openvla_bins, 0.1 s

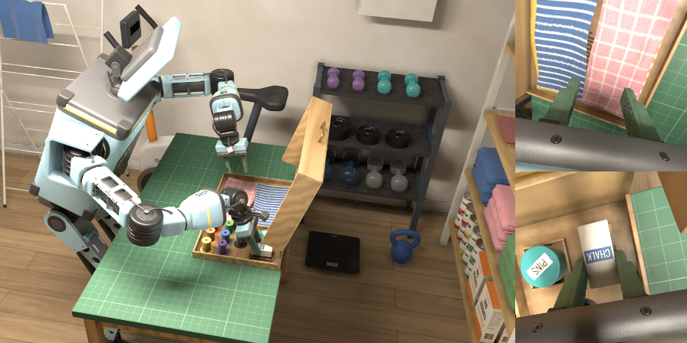R 2 253 1783, 38 79 48, -18 57 -80, 33. L -72 -8 1970, 20 82 53, -97 8 25, 50. Base. Camera 1280, 4 -82 -57

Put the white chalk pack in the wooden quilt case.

128 128 128 128 128 128 75 128 128 128 128 128 128 116 128 128 128
